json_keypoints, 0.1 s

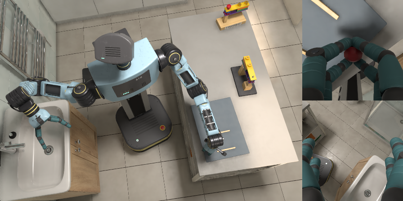R 221 -408 1331, 66 16 -73, 34 -93 10, 112, tips 19 -66 131, 19 66 131, -19 66 131, -19 -66 131. L 528 258 839, 1 0 -100, 40 -92 0, 0, tips 20 5 130, 19 -8 130, -19 -7 130, -19 9 130. Base. Camera 668 -76 2379, -35 10 -93, 44 90 -7
{"right": {"points": [141.8, -427.8, 1418.7, 198.7, -346.8, 1324.2, 243.5, -469.9, 1337.4], "thumb": [18.6, -65.8, 131.2], "index": [18.6, 65.7, 131.2], "middle": [-18.6, 65.7, 131.2], "ring": [-18.6, -65.7, 131.2]}, "left": {"points": [526.8, 258.2, 959.4, 531.5, 249.1, 839.4, 523.6, 267.4, 839.4], "thumb": [19.9, 5.0, 129.8], "index": [18.6, -8.0, 130.0], "middle": [-18.6, -7.4, 130.3], "ring": [-18.6, 9.3, 130.2]}, "base": [0.0, 0.0, 0.000]}

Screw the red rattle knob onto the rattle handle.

{"right": {"points": [141.3, -427.3, 1418.8, 198.3, -346.4, 1324.2, 243.1, -469.5, 1337.7]}, "left": {"points": [502.2, 303.2, 989.1, 506.1, 294.5, 869.0, 497.6, 312.6, 869.1], "thumb": [18.9, -3.0, 125.8], "index": [18.6, 5.0, 123.0], "middle": [-18.6, 6.6, 123.3], "ring": [-18.6, -4.7, 123.2]}}
